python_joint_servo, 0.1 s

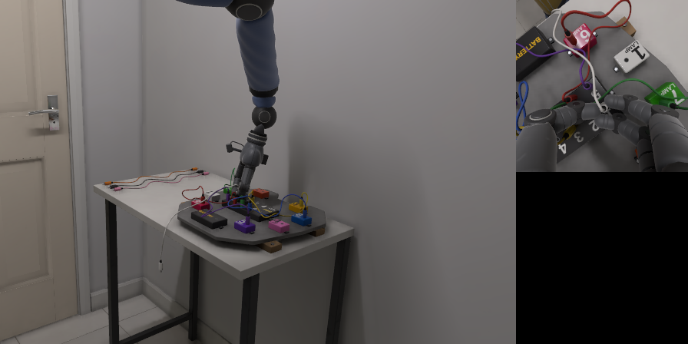R joints 83 48 -117 71 -63 19 87, 764 -496 875, -19 18 -97, 88 47 -8, 0, tips 0 -13 158, 15 13 161, -15 0 156. Torso joints 914. Base. Camera -452 -1096 1335, 88 39 -27, 42 -91 6
arm.servo_j([1.445, 0.841, -2.039, 1.246, -1.106, 0.327, 1.518])
arm.gripper.move(0.000)
arm.move_thumb(0.000, -0.013, 0.158)
arm.move_index(0.015, 0.013, 0.161)
arm.move_middle(-0.015, 0.000, 0.156)
torso.move(0.914)
base.move(0.000, 0.000, 0.000)

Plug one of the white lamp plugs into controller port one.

arm.servo_j([1.445, 0.839, -2.039, 1.244, -1.106, 0.327, 1.519])
arm.gripper.move(0.002)
arm.move_thumb(0.000, -0.015, 0.158)
arm.move_index(0.015, 0.016, 0.161)
arm.move_middle(-0.015, 0.004, 0.156)
